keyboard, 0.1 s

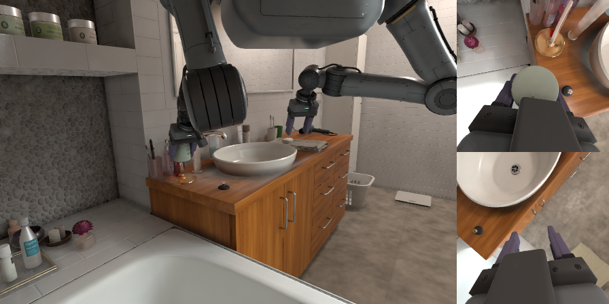R 256 152 977, -9 90 42, 98 -1 22, 60. L -169 205 874, -29 82 49, 86 0 51, 60. Base. Camera 544, -1 23 97, 100 3 0

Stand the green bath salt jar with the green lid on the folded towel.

L> x10 B 12 -15 0.0
